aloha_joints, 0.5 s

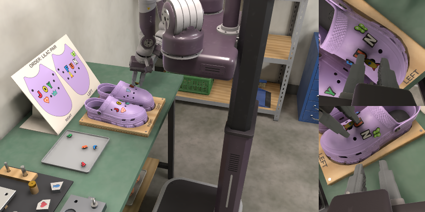R joints 34 63 36 97 -84 -45 -29, 331 -184 141, 28 65 -70, 94 -33 7, 24. L joints -51 49 47 78 80 -12 -93, 331 -71 128, 25 2 -97, -87 -44 -23, 24. Torso joints 932. Base. Camera -174 1099 903, 26 -77 -58, -95 -31 -1
[-0.886, 0.851, 0.814, 1.366, 1.395, -0.207, -1.628, 0.25, 0.591, 1.094, 0.634, 1.698, -1.470, -0.777, -0.504, 0.26, 0.932, 0.000, 0.000, 0.000]

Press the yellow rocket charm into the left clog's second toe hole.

[-0.872, 0.816, 0.940, 1.289, 1.308, -0.208, -1.563, 0.00, 0.587, 1.093, 0.637, 1.698, -1.464, -0.778, -0.507, 0.26, 0.932, 0.000, 0.000, 0.000]
